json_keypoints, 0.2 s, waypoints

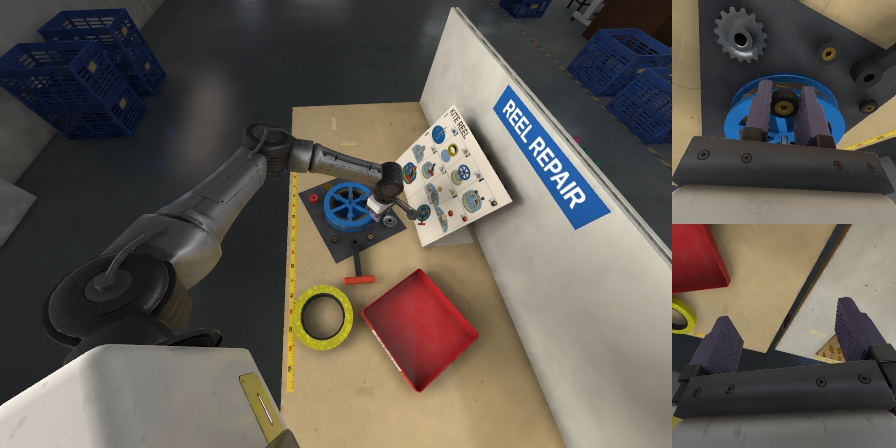R 400 -340 361, 0 0 -100, 0 -100 0, 94. L 566 287 94, 0 0 -100, -100 -4 0, 25. Head 52 60. Camera 200 52 741, 30 39 -87, 79 -61 0
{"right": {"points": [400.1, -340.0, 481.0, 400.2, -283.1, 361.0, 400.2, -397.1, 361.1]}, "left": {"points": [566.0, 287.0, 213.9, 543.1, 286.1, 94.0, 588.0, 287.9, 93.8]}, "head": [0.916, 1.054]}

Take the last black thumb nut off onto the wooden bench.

{"right": {"points": [400.1, -340.0, 481.0, 400.1, -283.0, 361.0, 400.2, -397.0, 361.1]}, "left": {"points": [553.9, 238.3, 190.9, 543.6, 241.0, 70.9, 563.2, 235.8, 70.9]}, "head": [0.913, 1.053]}
